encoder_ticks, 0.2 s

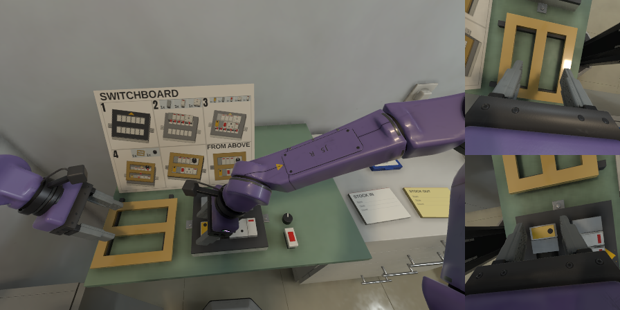R joints 124 25 59 129 99 36 -11, 324 55 62, -2 50 -86, 100 3 0, 56. L joints 113 101 75 137 87 96 -81, 335 261 107, 2 -50 -87, -100 -4 0, 63. Torso joints 740. Base. Camera 128 -4 553, 65 -4 -76, -6 -100 0
3463,2335,2725,3518,3178,2453,1928,56,3338,3202,2898,3604,3040,3135,1126,63,740,0,0,2048

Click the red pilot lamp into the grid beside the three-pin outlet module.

3494,2442,2731,3550,3216,2523,1836,56,3345,3132,2878,3624,3057,3061,1228,63,740,0,0,2048
